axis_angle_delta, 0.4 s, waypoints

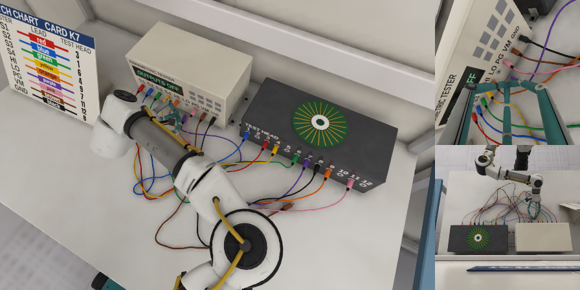R 711 41 61, 72 2 -69, -69 -3 -72, 0, tips 0 -6 198, 5 2 198, -6 2 198. Base. Camera 386 -288 724, 40 21 -89, 47 -88 0

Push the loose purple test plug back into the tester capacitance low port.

position: -0.6 -0.2 -0.2; rotation: -0.06 -0.38 -0.92 7.0; thumb: 0.0 -0.1 0.1; index: -0.3 -0.1 -0.1; middle: 0.2 0.0 0.0
base: 0.0 0.0 0.0
